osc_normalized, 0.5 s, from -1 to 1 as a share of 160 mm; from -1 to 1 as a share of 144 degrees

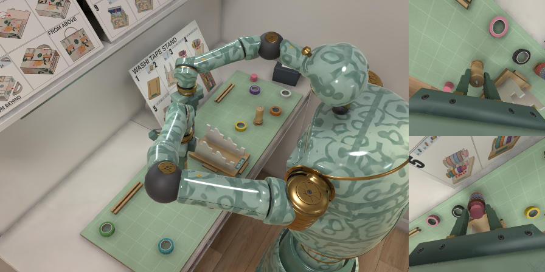R 601 -43 114, 0 0 -100, -32 -95 0, 38. L 499 141 104, -1 0 -100, 35 -94 -1, 28. Base. Camera 36 753 1048, 36 -58 -73, -85 -53 0

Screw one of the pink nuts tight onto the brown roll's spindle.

[0.002, 0.005, -0.001, 0.000, 0.000, -0.002, 1.00, 0.000, 0.000, 0.000, 0.000, 0.000, 0.000, 1.00, 0.000, 0.000, 0.000]
